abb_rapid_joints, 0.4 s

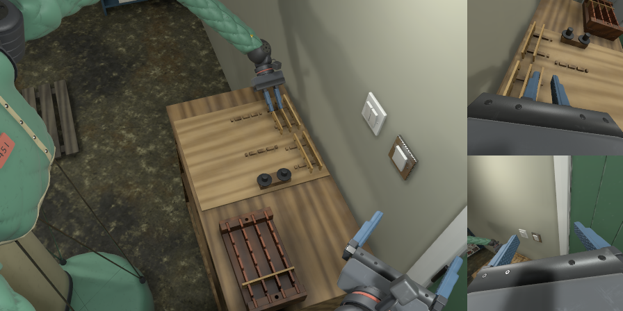R joints 44 32 -3 104 -100 66 -25, 879 -304 692, 65 75 -12, 76 -65 7, 110. L joints 72 62 -112 75 -12 44 -113, 785 492 95, 28 -76 -58, -94 -34 0, 24. Torso joints 890. Camera 612 -566 1285, 1 58 -81, 100 -2 0
T_ROB_R: MoveAbsJ [44.5,32.5,-3.3,103.8,-99.6,65.7,-24.9], vmax, fine, tool0;
T_ROB_R: g_MoveTo 110.0;
T_ROB_L: MoveAbsJ [72.0,62.4,-112.3,75.0,-12.3,43.9,-112.7], vmax, fine, tool0;
T_ROB_L: g_MoveTo 24.4;
Set_torso [889.7];

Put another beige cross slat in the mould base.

T_ROB_R: MoveAbsJ [44.3,32.5,-3.2,103.9,-99.5,65.6,-24.9], vmax, fine, tool0;
T_ROB_L: MoveAbsJ [68.5,59.8,-110.9,68.0,-10.8,49.9,-117.2], vmax, fine, tool0;
Set_torso [890.8];
